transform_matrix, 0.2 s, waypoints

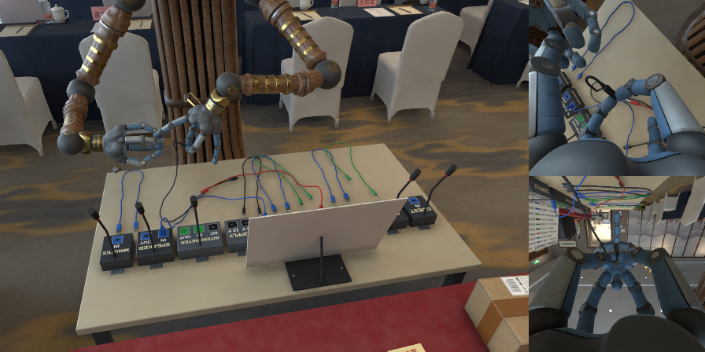R 521 -189 208, -1 99 -14, -71 9 70, 37, tips 0 -28 179, 29 0 179, 0 28 179, -29 0 179. L 521 -91 178, 1 -57 -82, -100 -1 0, 4, tips 0 10 161, 116 0 177, 1 -14 161, -116 0 177. Base. Camera 1773 -47 965, -79 15 -60, 19 98 0
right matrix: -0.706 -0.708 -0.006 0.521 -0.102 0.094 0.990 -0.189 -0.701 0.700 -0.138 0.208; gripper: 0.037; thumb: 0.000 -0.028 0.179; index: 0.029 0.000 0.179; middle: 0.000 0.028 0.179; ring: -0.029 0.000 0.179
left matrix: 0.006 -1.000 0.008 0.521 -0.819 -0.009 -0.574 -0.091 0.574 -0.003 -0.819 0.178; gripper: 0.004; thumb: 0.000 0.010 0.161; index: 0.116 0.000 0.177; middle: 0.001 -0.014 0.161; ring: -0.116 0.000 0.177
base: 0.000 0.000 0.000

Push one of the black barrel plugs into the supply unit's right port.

right matrix: -0.705 -0.709 -0.006 0.522 -0.090 0.081 0.993 -0.182 -0.703 0.701 -0.121 0.207; middle: 0.000 0.029 0.179
left matrix: 0.002 -1.000 0.008 0.521 -0.819 -0.006 -0.573 -0.090 0.573 -0.005 -0.819 0.178; gripper: 0.000; thumb: 0.000 -0.005 0.148; middle: 0.000 0.011 0.140; ring: -0.116 0.001 0.177
